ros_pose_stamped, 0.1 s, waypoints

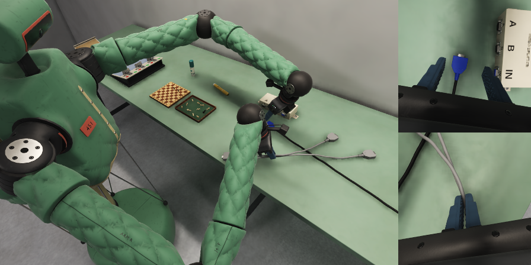R 785 -72 850, 41 -6 -91, -16 -99 0, 6. L 830 122 877, -23 33 -91, 82 57 0, 64. Camera 582 -630 1577, -7 70 -71, 99 -2 -11
right_pose: {position: {x: 0.7852, y: -0.0715, z: 0.8505}, orientation: {x: 0.974, y: -0.078, z: 0.211, w: 0.016}}
right_gripper: {position: 0.0056}
left_pose: {position: {x: 0.8301, y: 0.1222, z: 0.8771}, orientation: {x: -0.451, y: -0.868, z: -0.096, w: 0.185}}
left_gripper: {position: 0.0640}

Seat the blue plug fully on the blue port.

right_pose: {position: {x: 0.7850, y: -0.0704, z: 0.8508}, orientation: {x: 0.974, y: -0.078, z: 0.211, w: 0.015}}
right_gripper: {position: 0.0052}
left_pose: {position: {x: 0.8237, y: 0.1230, z: 0.8497}, orientation: {x: -0.451, y: -0.868, z: -0.096, w: 0.185}}
left_gripper: {position: 0.0596}
